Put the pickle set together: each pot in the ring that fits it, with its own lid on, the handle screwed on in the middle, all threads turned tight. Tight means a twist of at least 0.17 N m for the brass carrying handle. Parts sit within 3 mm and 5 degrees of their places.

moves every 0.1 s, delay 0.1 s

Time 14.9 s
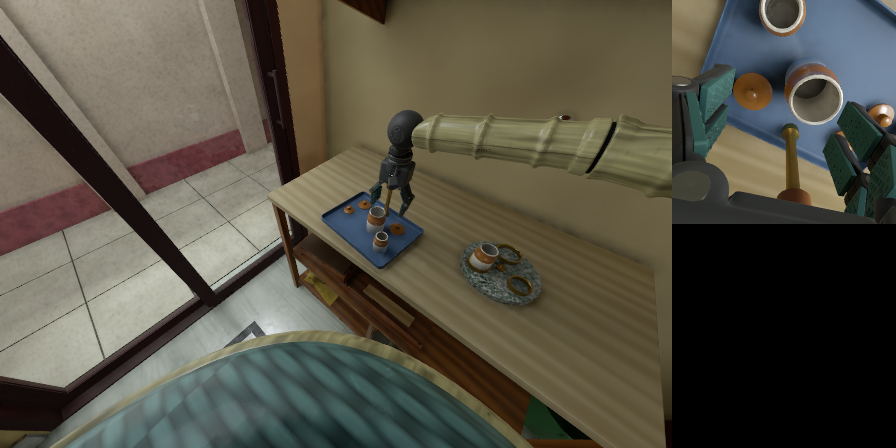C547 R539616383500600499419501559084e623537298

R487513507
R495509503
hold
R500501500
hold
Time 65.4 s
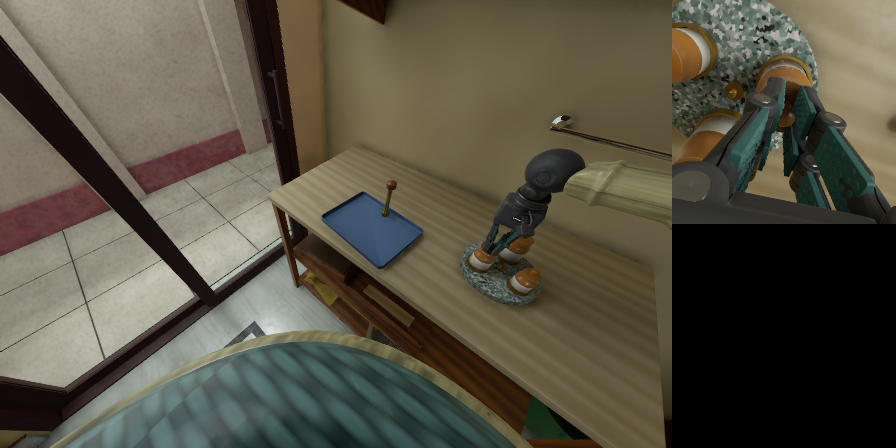C547 R607619345500600500425500566014e664540242

R499500500
R499495500
R499487501
R494479506500499500528
R485474514500498500500
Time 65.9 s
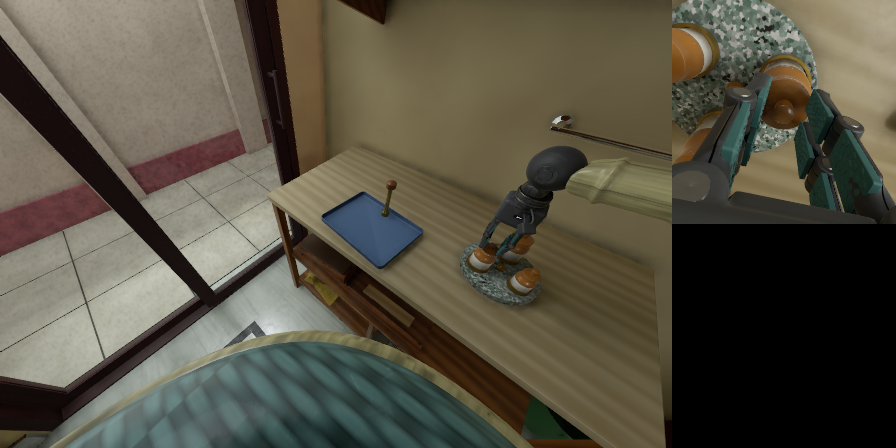C547 R606617345500600500425500566032e664539241

R475475523500496500500
R469480531500495500500
R465485534499494500500
R464489535500493500500e476497543
R462491537501493500500
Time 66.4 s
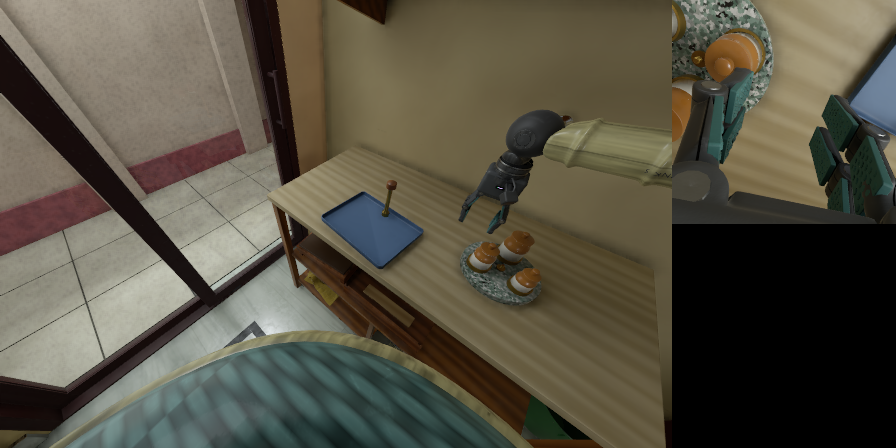C547 R591604360500600499419500558060e652532262

R463493536501493500500
R462493536500493500500
R462494536500493500500
R462494537501493500500
R463493537501493500500
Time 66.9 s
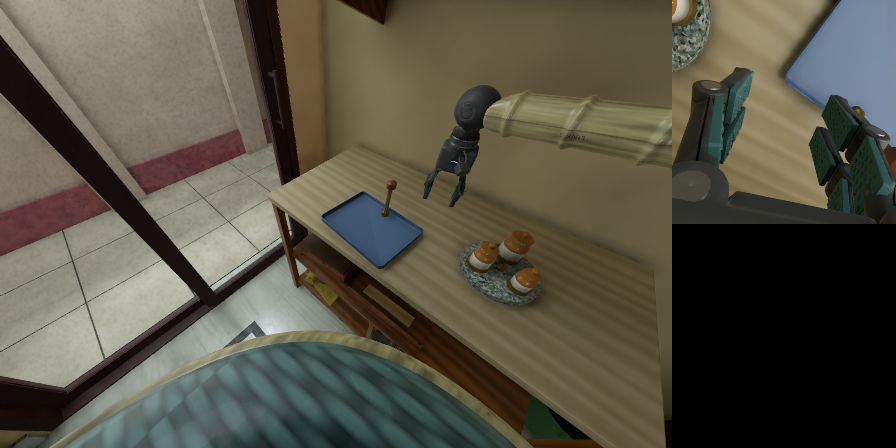C547 R572601379500600499412500548060e639531280

R463494536501494500500
R463497536501494500500
R466500533501493500500
R471504529501493500500
R479507521501494500500
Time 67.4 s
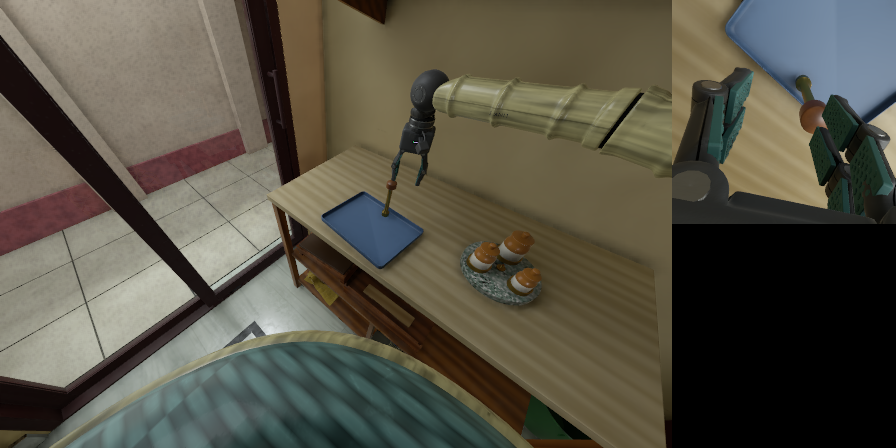C547 R552598398500600499407500536060e619533299

R488509512501495500500
R495508505501497500500
hold
hold
hold
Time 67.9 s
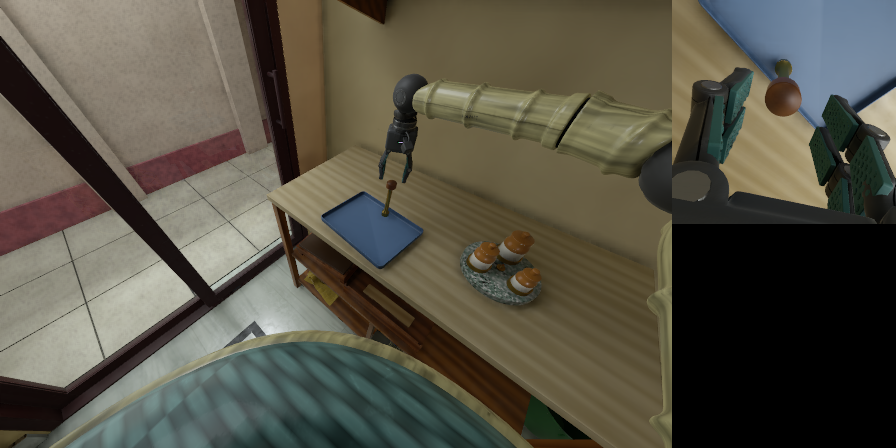C547 R545602405500600500404500529060e612537305

hold
hold
R502499499
R502499498
hold
hold
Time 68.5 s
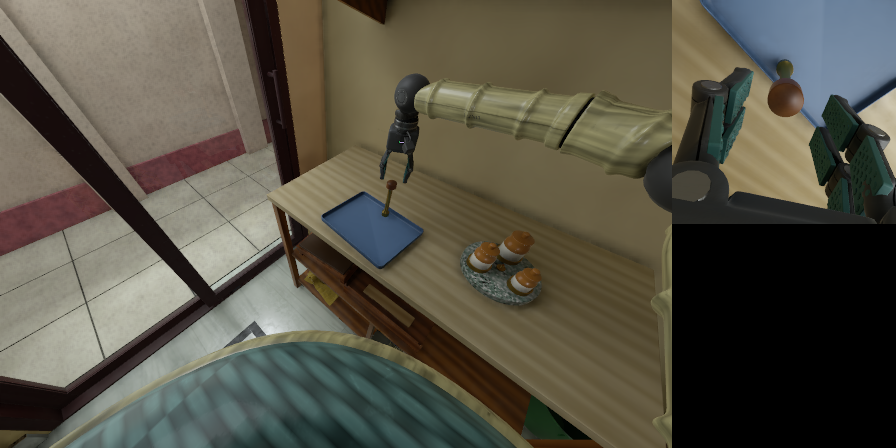C547 R546602404500600500404500529060e613536305

hold
R499508500
R499517501
R499522501
R499522500
R499518500
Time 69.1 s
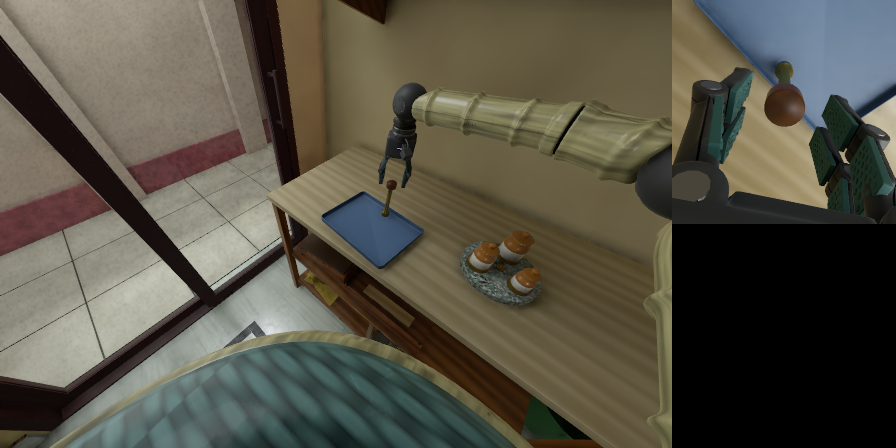C547 R546608405500600500404500529060e613539306

R499512500
R499506500
hold
hold
R500500500500500500460
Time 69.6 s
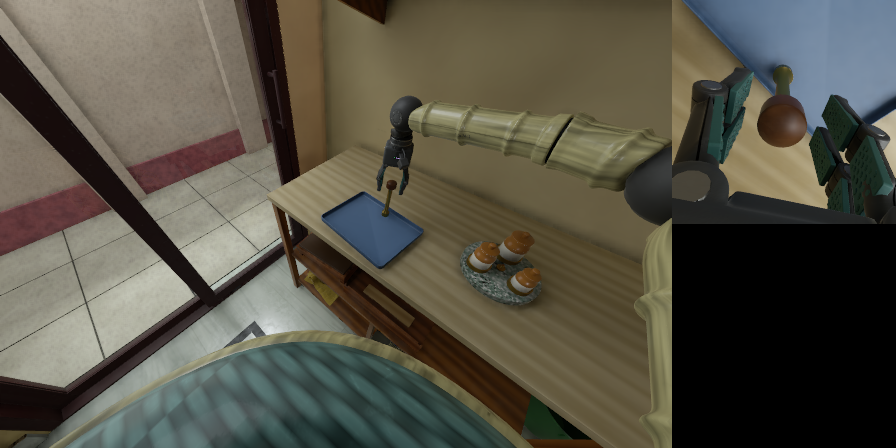C547 R545614405500600500404500529060e613542307

R500500500500500500460
R500500500500500500460
R500499500500500500460
R500500500500500500490
R500500500500500500490
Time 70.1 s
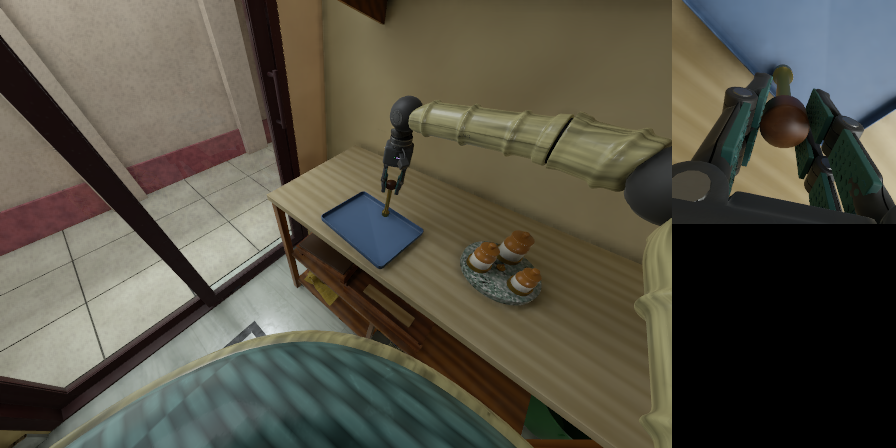C547 R546614405500600500404500529031e613543307

R500499500500500500490
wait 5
R500491499
R503482498
R514477491500499500500
R526477483500497500500
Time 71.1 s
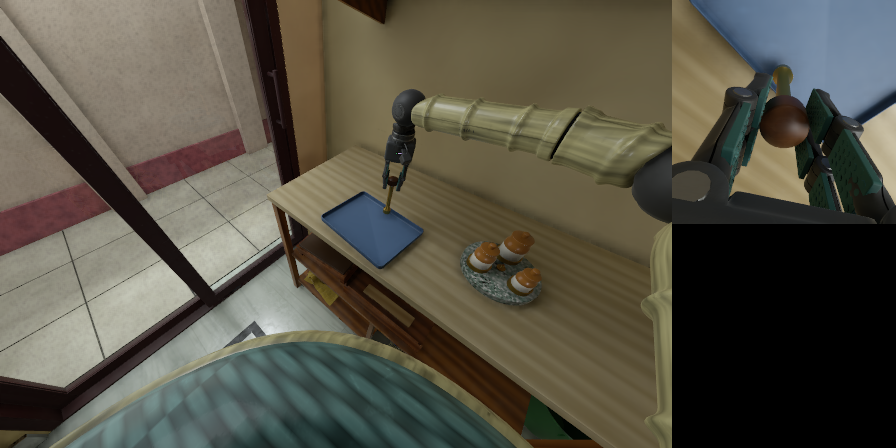C547 R547609404500600500404500529031e614541306

R537479477500496500500
R542482475500495500500
R543484473500494500500
R544487472499494500500
R544488473499494500500
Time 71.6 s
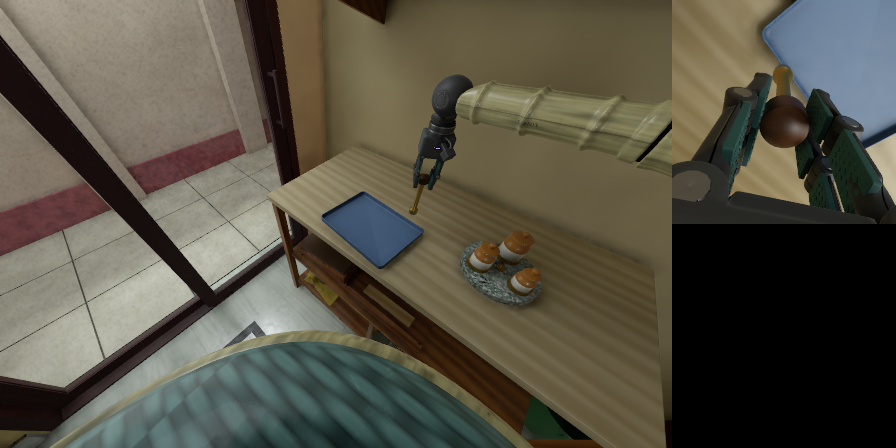C547 R570598389500600501402500519031e634535287

R544488473499494500500
R544488471499495500500
R545488470500495500500
R544488469500494500500
R541489468499494500500
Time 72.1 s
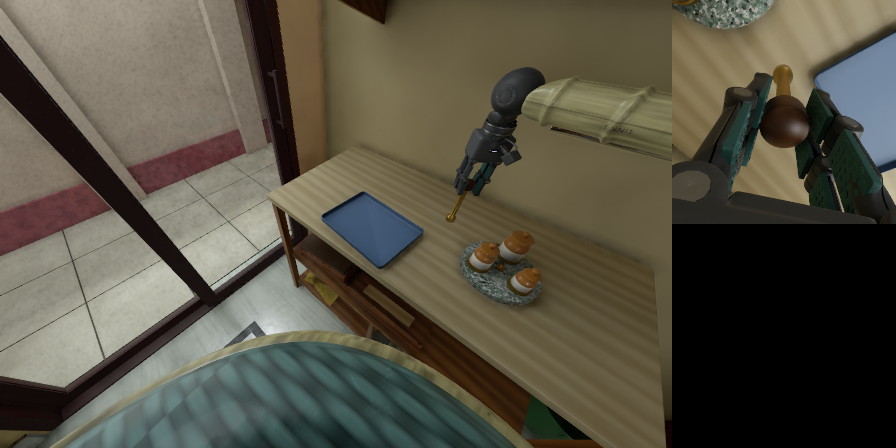C547 R595592373499600501400499508031e650534266

R539489466499494499500
R536488465499494499500
R534488461499494500500
R530492458499495500500
R525504461500495500500
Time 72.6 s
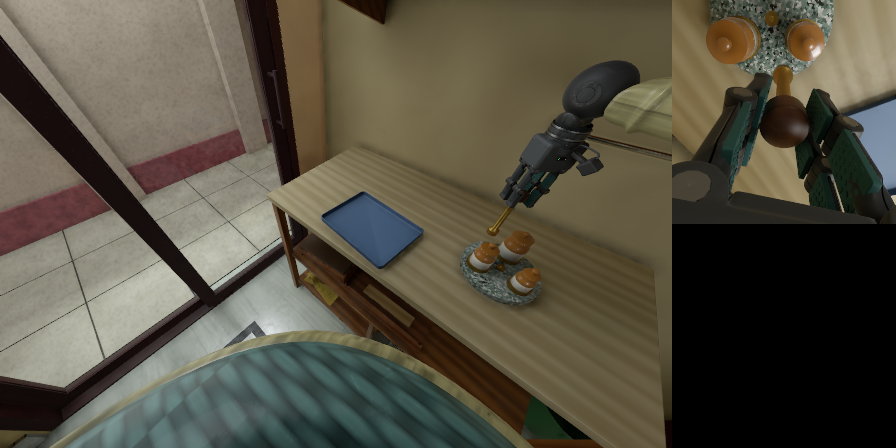C547 R613587354500600500400500498031e660533247

R521517466500494500500
R514528477499494500500
R507531488499495500500
R502526495499496500500
R500516498500497500500
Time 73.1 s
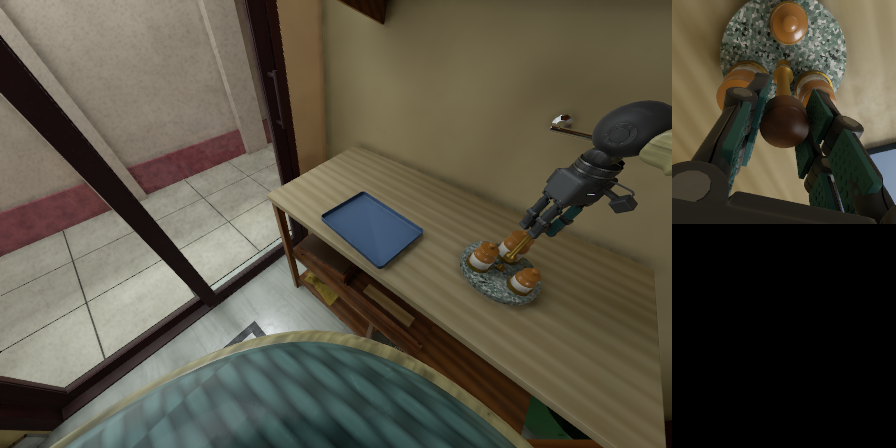C547 R621599341500600500401500488031e667540230

R500507499
R500502500500499500500
hold
R498499501
hold
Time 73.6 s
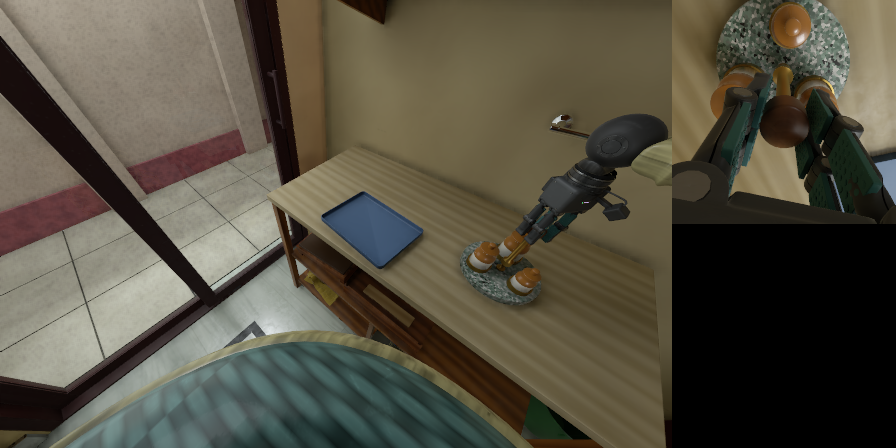C547 R622602341500600500401500485031e668542230

hold
hold
R499499501
hold
R499499500
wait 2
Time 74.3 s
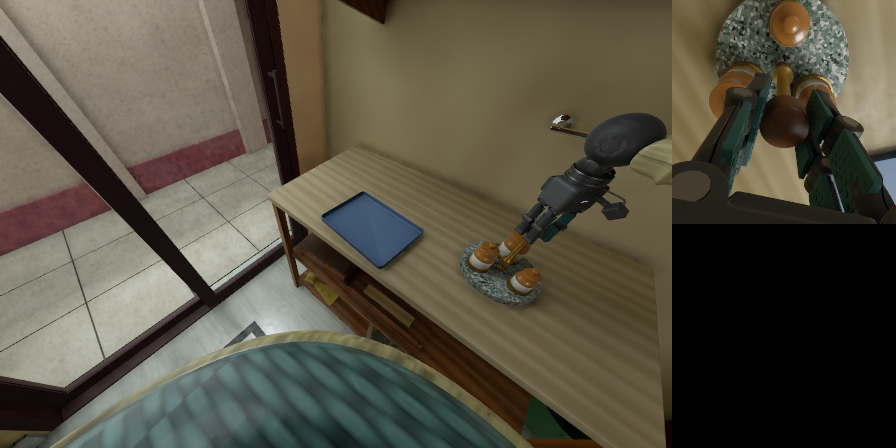C547 R621602341500600500401500485031e668542230

R501504500e502506499
R502508500500500501500
R501510500
R500509500
R499508500
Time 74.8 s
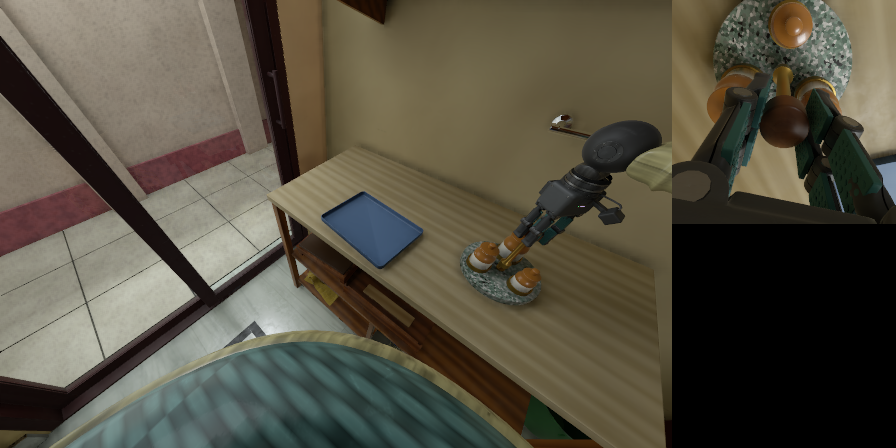C547 R622605341499600500401499485031e668544230

R499506500
R500504500
hold
hold
R500504499500512500500
R500504499499526500500
